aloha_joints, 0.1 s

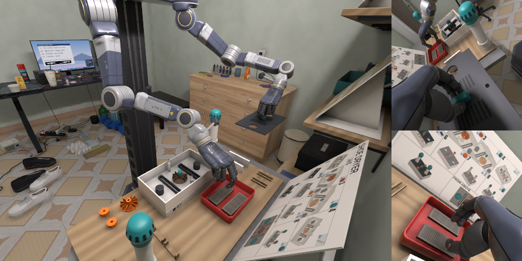R joints 9 23 -31 63 -12 -38 32, 621 -121 84, 21 -1 -98, 98 0 21, 33, tips 15 23 125, 24 71 126, 6 70 125, -10 40 63, -21 39 58. L joints 42 58 -62 41 86 -87 -100, 542 296 162, 0 0 -100, 0 100 0, 9, tips 15 -35 124, 24 -59 125, 6 -59 125, -10 -41 59, -20 -38 54. Torso joints 764. Base. Camera 864 -536 529, -59 65 -48, 73 69 4
[0.740, 1.017, -1.089, 0.722, 1.508, -1.521, -1.737, 0.09, 0.015, -0.035, 0.124, 0.024, -0.059, 0.125, 0.006, -0.059, 0.125, -0.010, -0.041, 0.059, -0.020, -0.038, 0.054, 0.149, 0.404, -0.536, 1.092, -0.216, -0.655, 0.555, 0.34, 0.015, 0.023, 0.125, 0.024, 0.071, 0.126, 0.006, 0.070, 0.125, -0.010, 0.040, 0.063, -0.021, 0.039, 0.058, 0.764, 0.000, 0.000, 0.000]

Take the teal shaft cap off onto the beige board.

[0.744, 1.016, -1.090, 0.730, 1.507, -1.522, -1.733, 0.00, 0.017, -0.054, 0.118, 0.022, -0.050, 0.122, 0.006, -0.049, 0.121, -0.010, -0.041, 0.058, -0.020, -0.038, 0.054, 0.249, 0.382, -0.572, 1.229, -0.013, -0.777, 0.278, 0.34, 0.015, 0.023, 0.125, 0.024, 0.070, 0.126, 0.005, 0.070, 0.125, -0.010, 0.040, 0.065, -0.021, 0.039, 0.058, 0.764, 0.000, 0.000, 0.000]
